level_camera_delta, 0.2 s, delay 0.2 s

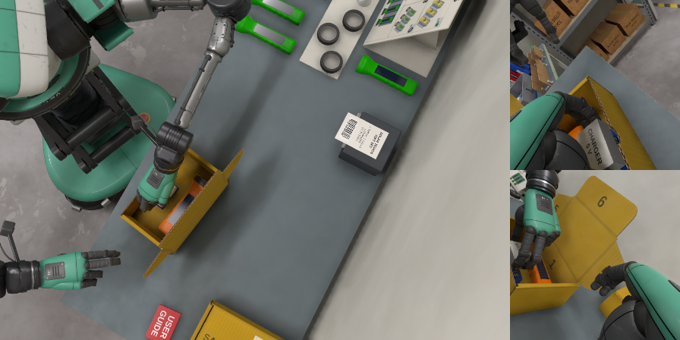R -349 1187 -1, 42 91 6, 90 -42 12, 73, tips 15 3 125, 23 91 126, 6 91 125, -10 41 66, -21 39 60. L -234 1269 169, 6 100 -7, 61 2 79, 57, tips 15 -9 124, 24 -81 125, 7 -81 125, -10 -43 56, -22 -42 51. Base. Camera 1339, 0 99 17, 100 0 0

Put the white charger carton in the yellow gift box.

R500500500500500500501t500500500i500500500m500500500r500500500l500500500 L500524500499500500501t500501500i500499500m500499500r499500500l500500500 B500500500
